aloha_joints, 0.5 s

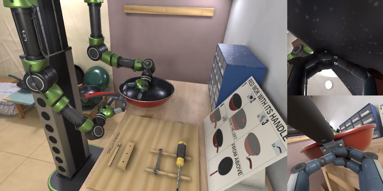R joints -17 -9 50 115 -101 -52, 315 34 928, 57 75 34, 82 -52 -24, 0, tips 0 -8 130, 12 8 131, -12 2 128. L joints 0 -10 98 -135 86 28, 323 36 943, -53 -78 -33, 69 -17 -71, 8, tips 0 13 130, 12 -13 131, -12 -11 130. Torso joints 753. Base. Camera 699 -742 1439, -29 82 -49, 94 34 2
[0.006, -0.178, 1.703, -2.351, 1.504, 0.484, 0.06, 0.000, 0.013, 0.130, 0.012, -0.013, 0.131, -0.012, -0.011, 0.130, -0.303, -0.159, 0.868, 2.005, -1.769, -0.901, 0.00, 0.000, -0.008, 0.130, 0.012, 0.008, 0.131, -0.012, 0.002, 0.128, 0.753, 0.000, 0.000, 0.000]

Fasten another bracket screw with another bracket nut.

[-0.131, -0.089, 1.707, -2.776, 1.892, 1.330, 0.06, 0.000, 0.013, 0.130, 0.012, -0.013, 0.131, -0.012, -0.011, 0.130, -0.303, -0.160, 0.869, 2.005, -1.768, -0.900, 0.00, 0.000, 0.000, 0.125, 0.012, -0.001, 0.125, -0.012, 0.001, 0.127, 0.753, 0.000, 0.000, 0.000]
